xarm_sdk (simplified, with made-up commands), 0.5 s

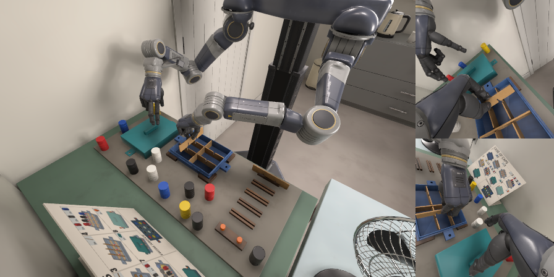R 497 -277 171, 0 -1 -100, 82 58 0, 96, tips 15 -12 123, 23 106 124, 6 106 125, -10 40 66, -21 39 59. L 462 -137 99, 0 0 -100, -1 100 0, 0, tips 16 -39 124, 24 -52 126, 6 -52 125, -10 -43 57, -21 -40 53. Base. Camera 888 269 656, -57 -43 -70, -62 79 2
right.set_servo_cartesian([497.3, -277.1, 170.8, -179.7, 0.2, 125.2])
right.set_gripper_position(850)
right.move_thumb(15.1, -12.3, 123.0)
right.move_index(23.3, 105.5, 124.3)
right.move_middle(6.2, 106.3, 125.3)
right.move_ring(-9.9, 40.1, 66.1)
right.move_little(-21.1, 39.2, 59.4)
left.set_servo_cartesian([462.3, -137.4, 98.6, -179.7, 0.0, -179.7])
left.set_gripper_position(0)
left.move_thumb(15.9, -39.3, 123.8)
left.move_index(24.2, -51.8, 126.2)
left.move_middle(5.8, -51.8, 125.1)
left.move_ring(-9.8, -43.1, 56.5)
left.move_little(-20.8, -39.5, 52.9)
base.move(0.0, 0.0, 0.0)

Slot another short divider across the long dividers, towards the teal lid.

right.set_servo_cartesian([497.3, -277.0, 170.9, -179.7, 0.2, 125.2])
right.move_thumb(14.9, -12.0, 123.1)
right.move_index(23.1, 105.6, 124.3)
right.move_ring(-9.9, 39.6, 66.7)
right.move_little(-20.8, 39.3, 59.3)
left.set_servo_cartesian([462.6, -138.1, 94.9, -175.3, -0.2, -180.9])
left.move_thumb(18.7, -58.0, 115.9)
left.move_index(21.2, -41.3, 122.2)
left.move_middle(5.2, -43.2, 120.5)
left.move_ring(-10.0, -42.4, 56.0)
left.move_little(-20.4, -39.8, 53.0)
base.move(0.1, 0.0, 0.0)
